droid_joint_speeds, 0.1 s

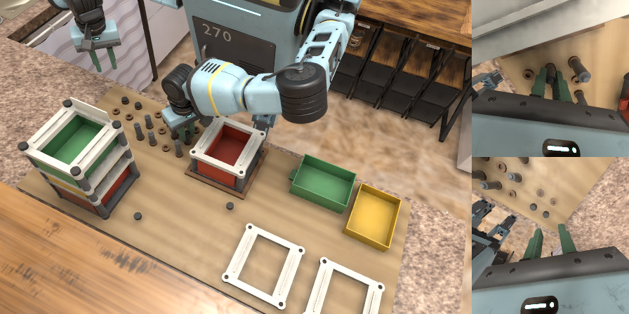R joints 109 66 -82 131 -79 99 -159, 333 -279 187, 0 0 -100, 72 -70 0, 31. L joints 112 9 -110 107 -87 69 -23, 355 -16 52, 0 0 -100, 87 -48 0, 17. Torso joints 495. Base. Camera 851 343 845, -52 -21 -83, -44 90 5

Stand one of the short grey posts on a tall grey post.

[0.00, 0.00, 0.00, 0.00, 0.00, 0.00, 0.00, 0.72, 0.03, 0.01, 0.03, 0.01, 0.03, 0.03, -0.01, 1.00, 0.000, 0.000, 0.000, 0.00]
